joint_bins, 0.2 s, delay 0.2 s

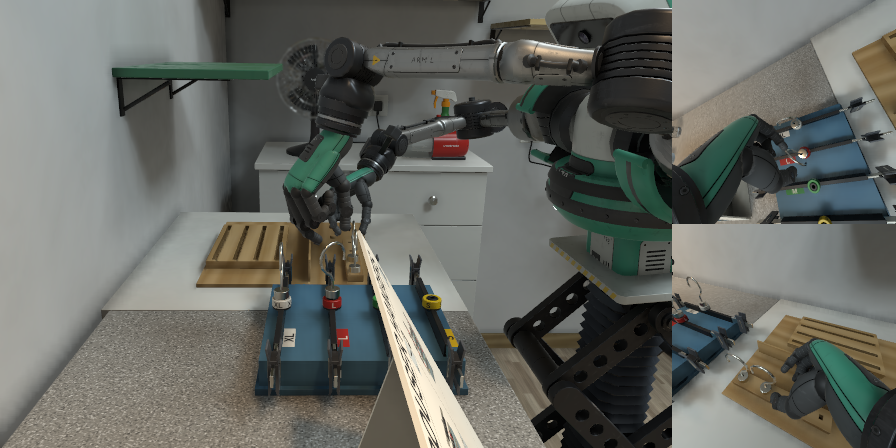R joints 71 73 -75 121 76 -37 54, 475 -136 77, -7 57 -82, 99 12 0, 20, tips 15 23 124, 15 72 125, 6 43 74, -10 40 66, -21 39 59. L joints 126 43 -114 92 98 -81 61, 527 193 182, -36 -10 -93, -89 -27 37, 15, tips 15 -26 124, 16 -68 125, 6 -44 74, -10 -40 66, -21 -39 59. Torso joints 274. Base. Camera 553 926 421, -4 -95 -30, -100 4 2

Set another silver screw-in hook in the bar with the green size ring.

128 128 128 128 128 128 128 52 128 128 128 128 128 128 128 128 128 128 128 128 128 128 128 130 117 121 120 141 109 215 42 128 128 128 128 128 128 128 128 128 128 128 128 128 128 128 127 128 128 128
